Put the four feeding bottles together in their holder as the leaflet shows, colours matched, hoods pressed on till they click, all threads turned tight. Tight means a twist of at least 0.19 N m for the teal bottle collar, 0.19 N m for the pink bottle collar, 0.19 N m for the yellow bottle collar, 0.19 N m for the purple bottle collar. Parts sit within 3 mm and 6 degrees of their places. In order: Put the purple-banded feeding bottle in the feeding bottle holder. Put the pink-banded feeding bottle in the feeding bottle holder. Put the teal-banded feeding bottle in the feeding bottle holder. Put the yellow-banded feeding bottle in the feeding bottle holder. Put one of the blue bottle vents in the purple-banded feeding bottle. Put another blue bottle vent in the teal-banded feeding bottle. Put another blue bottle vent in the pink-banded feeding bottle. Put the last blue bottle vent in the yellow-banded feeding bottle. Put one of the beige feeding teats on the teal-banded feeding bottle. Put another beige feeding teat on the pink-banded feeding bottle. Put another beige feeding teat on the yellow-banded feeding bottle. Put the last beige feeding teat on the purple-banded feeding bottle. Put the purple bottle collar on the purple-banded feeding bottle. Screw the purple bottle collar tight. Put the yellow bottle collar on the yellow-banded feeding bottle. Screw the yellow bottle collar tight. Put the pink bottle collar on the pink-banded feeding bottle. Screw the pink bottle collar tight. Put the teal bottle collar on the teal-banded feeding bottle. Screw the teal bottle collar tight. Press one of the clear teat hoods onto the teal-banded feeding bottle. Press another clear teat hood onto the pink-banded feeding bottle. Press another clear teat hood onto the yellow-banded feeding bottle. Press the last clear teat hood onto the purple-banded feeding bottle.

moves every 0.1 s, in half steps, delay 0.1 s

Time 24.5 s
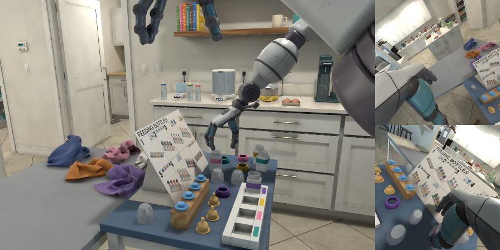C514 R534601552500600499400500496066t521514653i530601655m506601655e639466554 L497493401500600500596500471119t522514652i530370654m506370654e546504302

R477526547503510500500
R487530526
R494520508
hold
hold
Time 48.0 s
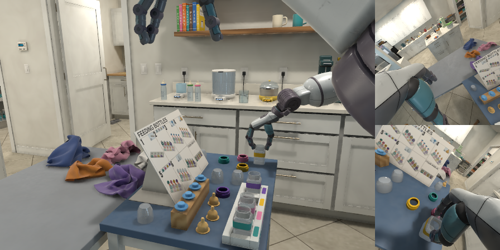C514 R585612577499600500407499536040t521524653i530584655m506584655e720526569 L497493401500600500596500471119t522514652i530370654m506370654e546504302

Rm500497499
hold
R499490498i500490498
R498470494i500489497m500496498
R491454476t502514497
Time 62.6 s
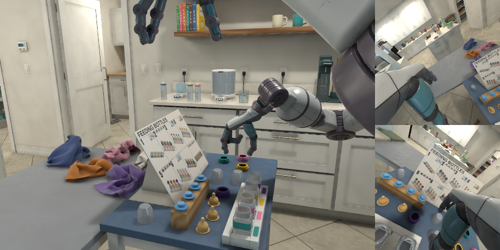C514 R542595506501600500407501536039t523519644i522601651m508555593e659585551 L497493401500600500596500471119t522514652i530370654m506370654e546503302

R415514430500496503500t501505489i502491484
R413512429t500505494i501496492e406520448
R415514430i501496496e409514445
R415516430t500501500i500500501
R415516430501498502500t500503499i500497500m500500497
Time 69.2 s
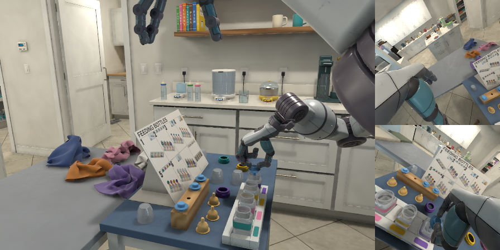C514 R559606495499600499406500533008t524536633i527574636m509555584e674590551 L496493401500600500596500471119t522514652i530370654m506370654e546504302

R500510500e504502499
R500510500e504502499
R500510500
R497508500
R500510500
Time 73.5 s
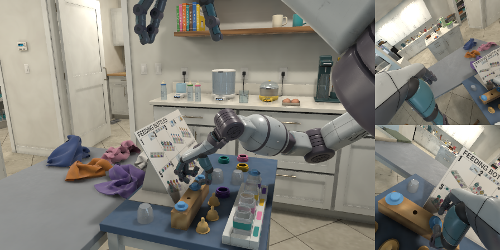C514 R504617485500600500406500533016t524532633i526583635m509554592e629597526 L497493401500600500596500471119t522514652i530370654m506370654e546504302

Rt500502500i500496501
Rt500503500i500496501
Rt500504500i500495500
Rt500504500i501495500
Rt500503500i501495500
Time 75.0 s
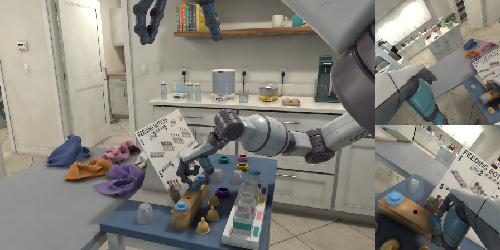C514 R504616485500600499406500533007t524536633i527574636m509554584e628596527 L496493401500600500596500471119t522514652i530370654m506370654e546504302

R500426500
R502416499
R507416487502500499500
R522426467
R540440442
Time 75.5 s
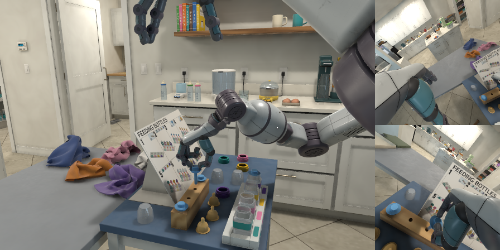C514 R506596483499600500406499533008t524536633i527574636m509555584e622590528 L496493401500600500596500471119t522514652i530370654m506370654e546503301

R558452422t501503499
R566466410i501497498m500500499e485508479
R567480402t501504499i501496498m500500498e484512471
R566492397m500500497e482518463
R563500394t500505498m500500497e481524454
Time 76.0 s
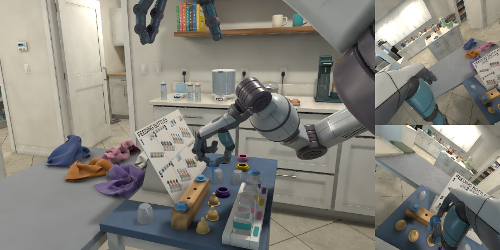C514 R521588461499600500406499533008t525536634i527574635m509555582e618593522 L497493401500600500596500471119t522514652i530370654m506370654e546503301

R562504395m500501497e477526449
R559506398e477524446
R553510410
R541512427e487514462
R528528452e497510484
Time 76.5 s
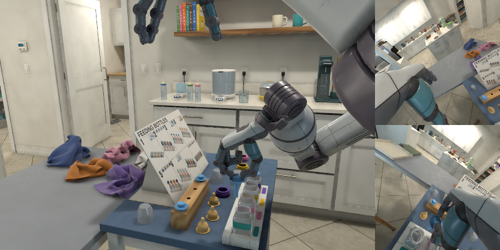C514 R536590436499600500406499533008t524537633i527574635m509556579e614598510 L497493401500600500596500471119t522514652i530370654m506370654e546503302

R514548479e516514500
R506566495e533522509
R501570502t500503499i500497499e539524510
R500554500t500502499i500498499m500499502e530518509
R502528499m500499504
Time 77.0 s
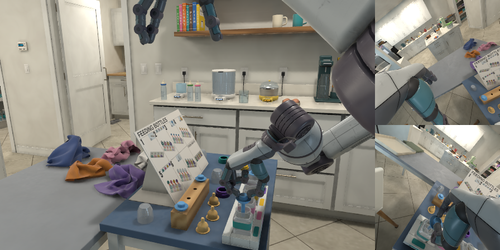C514 R537604435500600500406500533008t524537633i527574636m509556580e620603511 L497493401500600500596500471119t522514652i530370654m506370654e546503302

R499506498m500499504
Rm500500503
hold
R501500502
R501502502497500500500
R500506500
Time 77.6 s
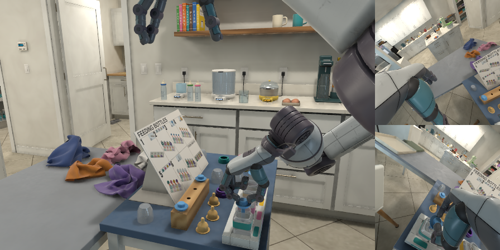C514 R537605434500600500406500533008t524536633i527574636m509555584e621603511 L496493401500600500596500471119t522514652i530370654m506370654e546503301

R500508500497500500500
R500510500
R500510500
R500510500
R500510500
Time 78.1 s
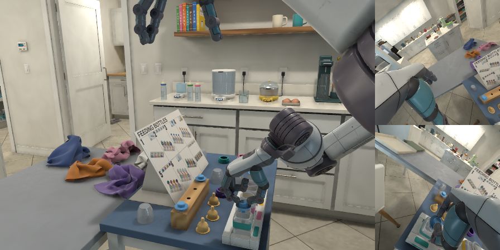C514 R537607434500600498406501533008t524536633i527574636m509555584e622604511 L497493401500600500596500471119t522514652i530370654m506370654e546503301

R500510500
R500510500
R500508500
R500506500
hold
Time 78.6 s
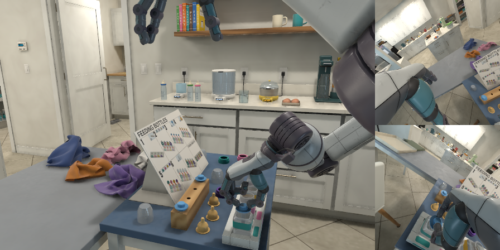C514 R537609434500600499406501533008t524536633i527574635m509555584e624605511 L497493401500600500596500471119t522514652i530370654m506370654e546503301

hold
R500500500t500501500i500499500
Rt500500501i500499500
R500498500t500499500i500501500
hold
Rt500498500i500502500
Rt500497500i499506500m500500503
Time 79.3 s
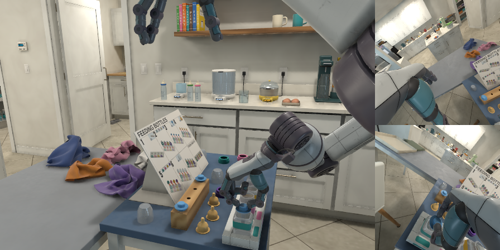C514 R537609434500600498406501533009t524535633i527575635m509555584e624605511 L497493401500600500596500471119t522514652i530370654m506370654e546503301

Rt500494501i499509500m500499506
R500496500t500492500i499511500m500499506
R497482500t500492501i499510500m500500505
R491470502t500496499
R475470510t500499499m500500502
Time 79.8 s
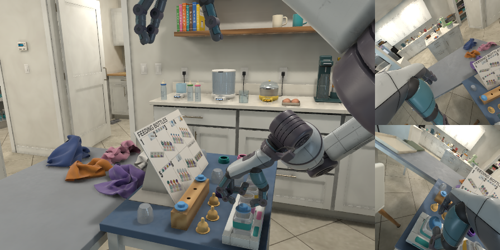C514 R536606434500600498406500533026t524526634i525589635m509554592e622604511 L497493401500600500596500471119t522514652i530370654m506370654e546503301

R452478521
R427486531e469472507
R411492536e465468508
R401500540501500502500e467470504
R398506539e467474498
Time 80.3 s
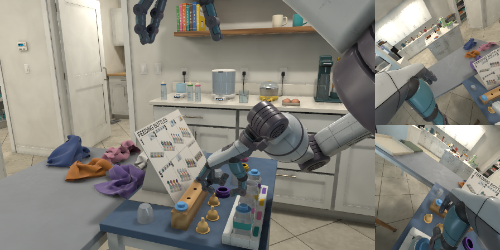C514 R518603442501600499406501533025t524526633i525590635m509554593e614597512 L496493401500600500596500471119t522514652i530370654m506370654e546504302

R398510539e468474495
R404514540501500502500e472476494
R414516537e477480493
R429520530e482486494
R454528519
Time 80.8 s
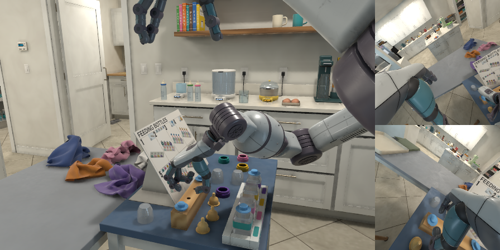C514 R496606451501600500406501533025t524526633i525590635m509554593e606591510 L496493401500600500596500471119t522514652i530370654m506370654e546503301

R475530510
R493522504
hold
hold
hold
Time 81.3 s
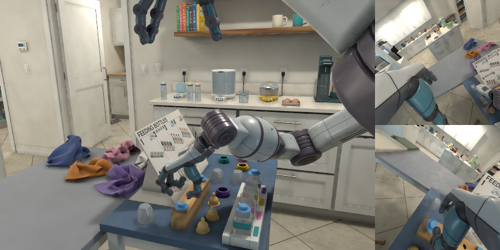C514 R492610452500600500406500533025t524526633i525590635m509554593e607592509 L497493401500600500596500471119t522514652i530370654m506370654e546503302

R500502500
hold
R500504500t500502500i500498499
R500516500t500505500i501495500
R502528499
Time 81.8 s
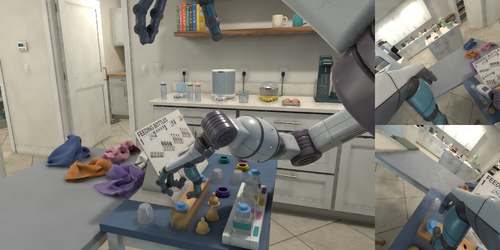C514 R492611452500600500406500533023t524528633i525588635m509554593e607593509 L497493401500600500596500471119t522514652i530370654m506370654e546503302

R502532499i501495500
R500526500500500503500t500502500i500495500
R500516500i500495500
R501508502t500502500i500495500
R500500500t500503500i501495500
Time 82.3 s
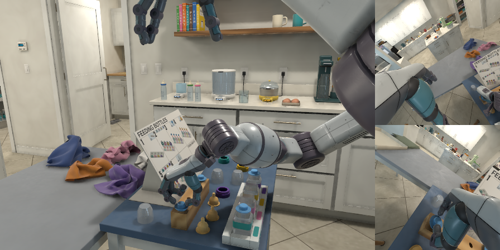C514 R492617452499600500406499533014t524532633i526580635m509554593e609595509 L497493401500600500596500471119t522514652i530370654m506370654e546503302

Rt500504500i501495500
Rt500504500i501495500
Rt500504500i501495500
Rt500499500i499500500
Rt500500499i500498499m500500499
